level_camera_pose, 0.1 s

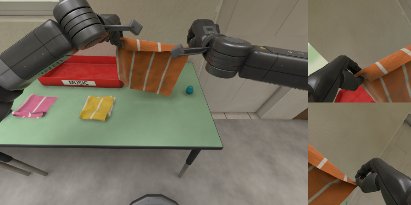R 133 191 468, -4 68 73, 1 -73 68, 0, tips 15 45 121, 21 54 124, 4 55 124, -12 52 122, -28 54 109. L -127 191 473, 0 85 53, 0 53 -85, 0, tips 15 -42 122, 21 -55 125, 4 -53 124, -13 -50 122, -27 -51 110. Base. Head 0 40. Camera 512, 0 74 68, 100 0 0
R533548367496568573501427568000t500500500i500500500m500500500r500500500l500500500 L468548368500585553500553415000t500500500i500500500m500500500r500500500l500500500 B500500500 E500500

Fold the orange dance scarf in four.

Rt501505498i499496498m500498499 Lt501492497i499507497m500502499
